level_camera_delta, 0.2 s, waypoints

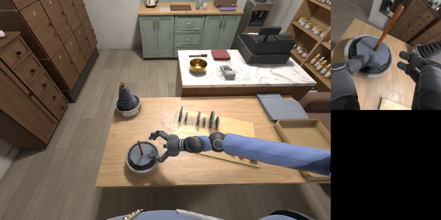R -72 781 388, -81 53 23, -2 -43 90, 78, tips 0 -57 177, 15 44 174, -15 42 173. Base. Head 0 50. Camera 1729, 0 77 64, 100 0 0

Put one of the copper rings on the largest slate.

R540500520517481472468t500518488i500482486m500484487 B500500500 E501500
